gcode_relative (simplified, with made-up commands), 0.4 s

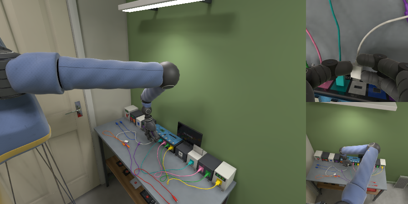R 771 -256 47, 7 -20 -98, 19 96 -19, 9, tips 0 -19 160, 15 9 163, -15 17 160. Base. Camera 37 -882 814, 69 60 -41, 66 -75 1

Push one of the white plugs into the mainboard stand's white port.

G91 G1 X2.4 Y0.5 Z-0.4 A-0.5 B0.3 C0.4 S0.0
M100 (thumb) 0.0 1.0 -1.0
M100 (index) 0.0 -2.0 -1.0
M100 (middle) 0.0 -1.1 -0.9
